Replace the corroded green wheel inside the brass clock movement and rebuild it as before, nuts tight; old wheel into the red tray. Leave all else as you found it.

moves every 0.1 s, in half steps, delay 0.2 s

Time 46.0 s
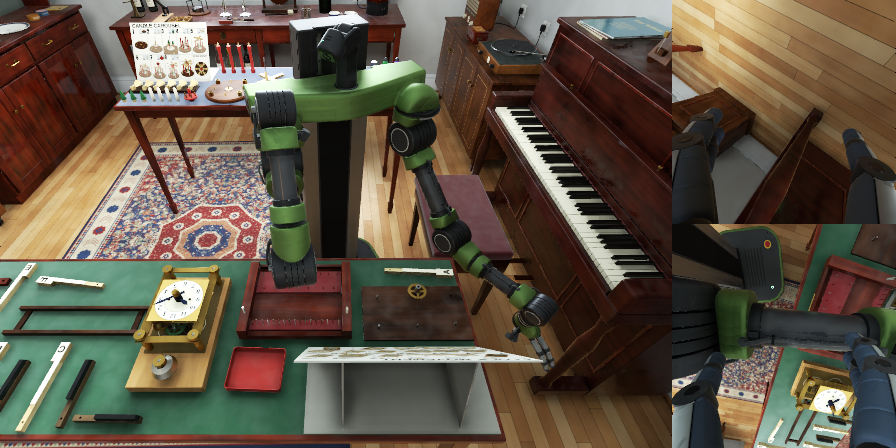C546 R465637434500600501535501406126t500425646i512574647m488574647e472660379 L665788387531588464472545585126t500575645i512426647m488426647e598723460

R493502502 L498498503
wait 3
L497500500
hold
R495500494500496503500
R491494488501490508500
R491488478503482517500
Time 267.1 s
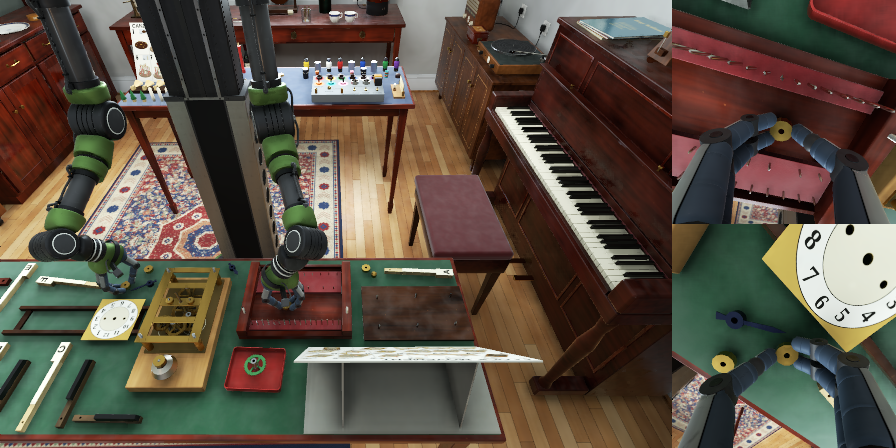C546 R350704401500600500436500423015t500485645i512517646m488517646e345614466 L467699380500600500402500483015t500516645i512483646m488483647e461613460

R515418483490500497500 L484410508500492500500
R525400469481500499500 L469396515500484500500
R540400452477498498500 L445402524500472500500
R552408436480498497500 L424422533500462500500t500493497i500505498m500506497
R564424420488498496500 L410448538500454503500t500492497i500506498m500507497
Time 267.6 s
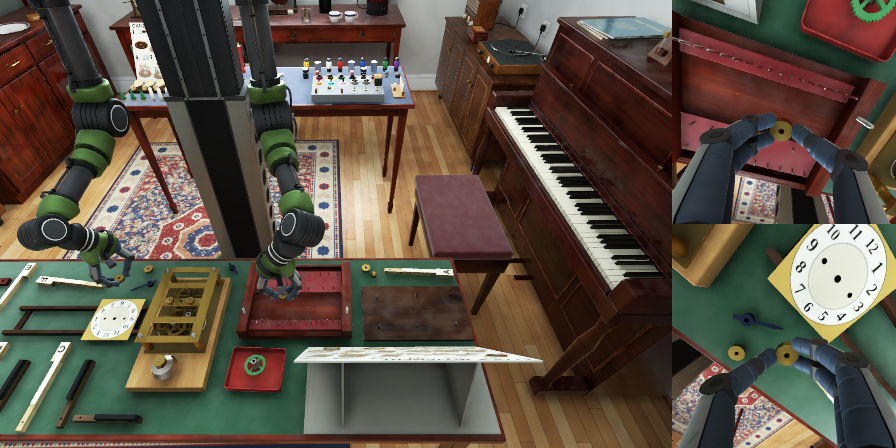C546 R351694399501600497436498423015t500485645i512517646m488517646e345614471 L466688380500600500402500480015t500516645i512483646m488483647e459614466

R570440408 L404468539500452503500
R576454400500498497500 L402482539499452502500t500493498
R579466396504498498500 L402488539499452502500t500495499i500504499m500505499
R580474395510496500500 L402488539499452502500
R581480393516496502500 L403488541499450502500t500494498
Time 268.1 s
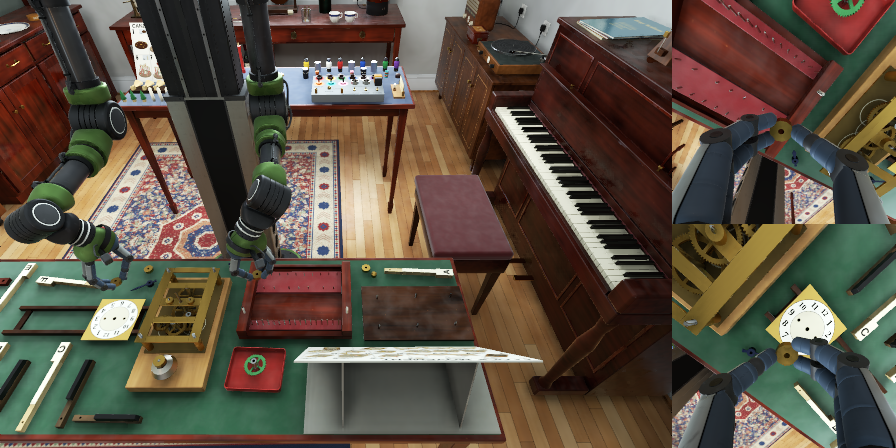C546 R364676383502599487437491423015t500485645i512517646m488517646e347613462 L448675387501600500412501452015t500516645i512484646m488483646e456614481

R581484393518498503500 L403488541499450502500
R580486395518498503500 L405488542499452502500
R572488409513498502500 L414490536499458502500
R557490425 L429490529499466502500
R540494452 L452496522500476503500
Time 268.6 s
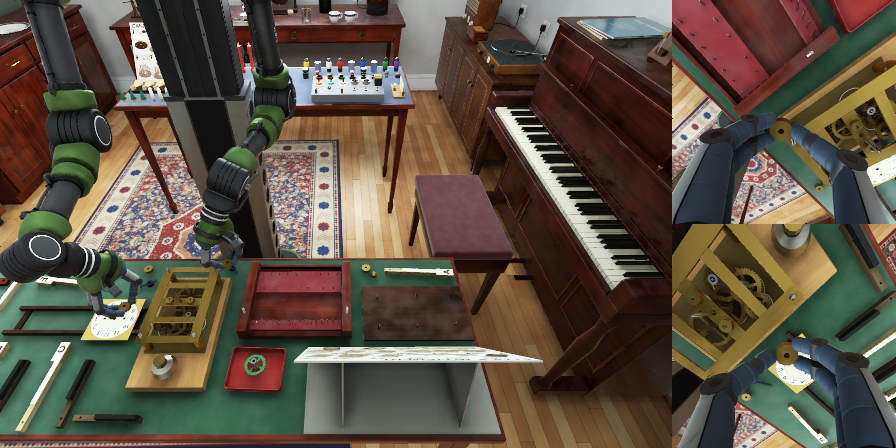C546 R380673361501600497438498421015t500485645i512517646m488517646e354604433 L429672394501600500433501425015t500516645i512483646m488483647e460613492

R521496475 L472498514
R509498492 L487500508
hold
hold
hold
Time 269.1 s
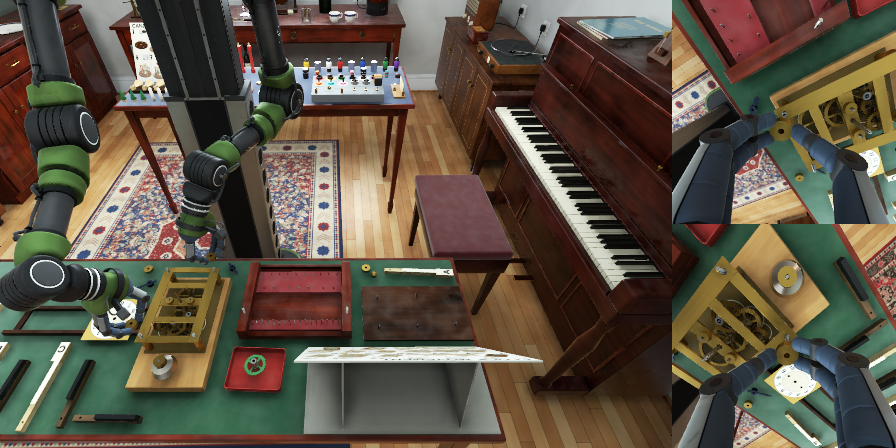C546 R389671351500600500439500421015t500485645i512517646m488517646e359594419 L419671398500600500446500416015t500516645i512483647m488483647e463612492

hold
hold
hold
hold
R498518503 L497518500
R496536502 L494536498
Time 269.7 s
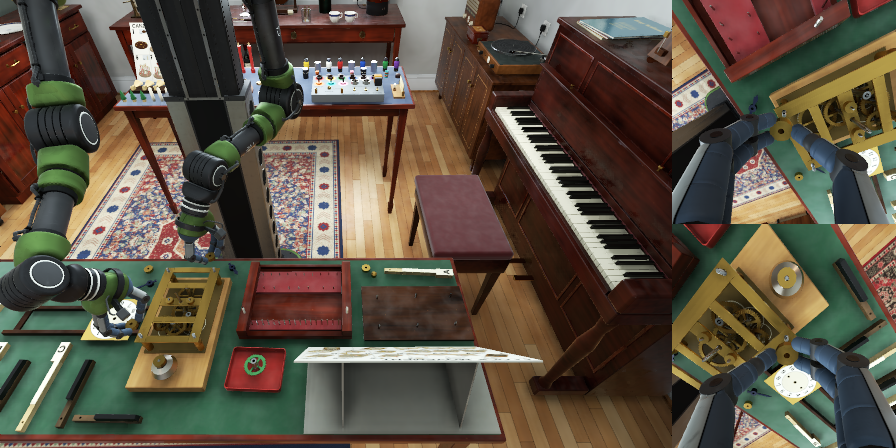C546 R389671351500600500439500421015t500485645i512517646m488517646e359594419 L419671398500600500446500416015t500516645i512483647m488483647e463613492

R496552502 L494552498
R497554500 L496556499
R499550502 L497552500
R499542502 L499542502
R499528502 L499528502
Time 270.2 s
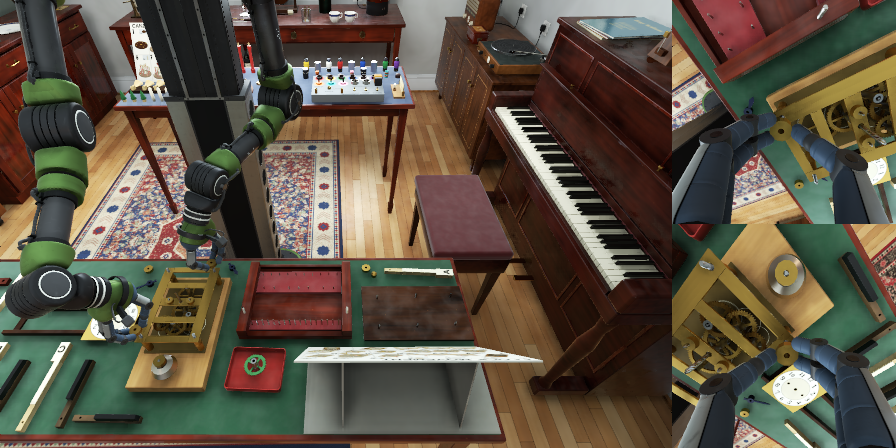C546 R388678351500600500439501421015t500485645i512517646m488517646e359591416 L419678397500600500446500416015t500516645i512483647m488483647e463613491

hold
hold
hold
hold
L500502503
